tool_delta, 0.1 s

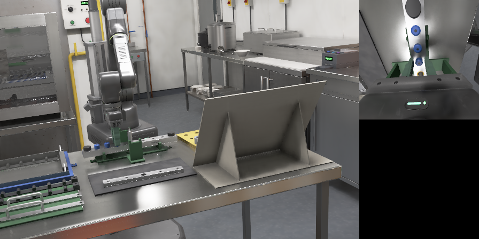R -271 460 1473, 0 100 1, -33 0 94, 28. Base. Camera 524, -2 26 97, 100 8 0

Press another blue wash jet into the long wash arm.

R500500500500500500505 B500500500
